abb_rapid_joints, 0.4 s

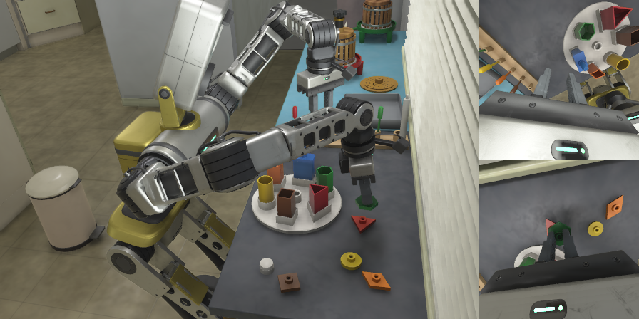R joints 123 15 -111 78 -64 80 -134, 510 -47 115, 17 3 -99, 20 -98 1, 16. L joints 142 38 -110 102 132 -95 19, 365 149 202, 0 -1 -100, -65 -76 1, 32. Torso joints 221. Base. Camera 586 -871 765, -34 76 -55, 93 35 -10
T_ROB_R: MoveAbsJ [122.6,15.2,-110.9,78.0,-64.3,80.1,-134.5], vmax, fine, tool0;
T_ROB_R: g_MoveTo 15.9;
T_ROB_L: MoveAbsJ [142.1,37.9,-109.8,102.3,131.9,-95.5,19.2], vmax, fine, tool0;
T_ROB_L: g_MoveTo 31.6;
Set_torso [221.1];
Set_base [0.0,0.0,0.0];

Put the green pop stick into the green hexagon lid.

T_ROB_R: MoveAbsJ [127.6,10.9,-107.5,83.5,-60.6,81.3,-124.0], vmax, fine, tool0;
T_ROB_R: g_MoveTo 9.1;
T_ROB_L: MoveAbsJ [140.2,44.3,-115.0,92.6,124.6,-100.4,11.7], vmax, fine, tool0;
Set_base [-0.2,-0.1,0.0];
